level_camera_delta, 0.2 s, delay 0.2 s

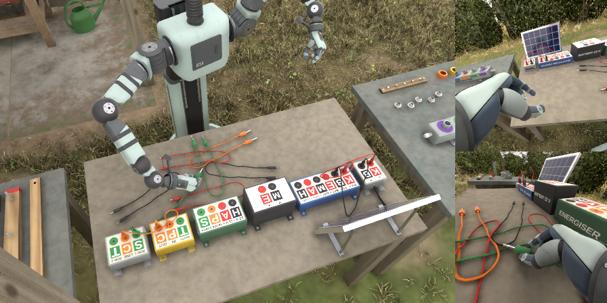R -126 1218 744, 32 70 64, 90 0 -44, 4, tips 13 27 105, 13 50 106, 5 37 54, -8 35 49. L 346 987 1191, -41 84 -35, -65 0 76, 14, tips 13 -20 104, 13 -58 105, 6 -37 62, -9 -34 55. Base. Camera 1238, 0 81 58, 100 0 0

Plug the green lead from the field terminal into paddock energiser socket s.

R499469497494497502496t502513496i503487495m500501498r500500500 L500500500500500500499t500500500i500500500m499500500r500500500 B500500500
